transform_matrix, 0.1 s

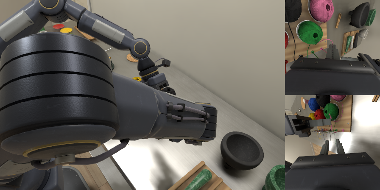R 463 -264 129, 16 68 -72, -2 -72 -69, 24. L 532 -225 102, -3 -67 -74, -10 -74 67, 1. Camera 158 -535 609, 48 55 -68, 77 -64 3
right matrix: 0.987 -0.025 0.160 0.463 -0.128 -0.722 0.680 -0.264 0.099 -0.691 -0.716 0.129; gripper: 0.024
left matrix: 0.995 -0.095 -0.029 0.532 -0.090 -0.737 -0.669 -0.225 0.042 0.669 -0.742 0.102; gripper: 0.001

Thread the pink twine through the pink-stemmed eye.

right matrix: 0.987 -0.025 0.161 0.463 -0.129 -0.722 0.679 -0.262 0.099 -0.691 -0.716 0.126
left matrix: 0.995 -0.095 -0.029 0.529 -0.090 -0.738 -0.669 -0.226 0.042 0.668 -0.743 0.102; gripper: 0.003
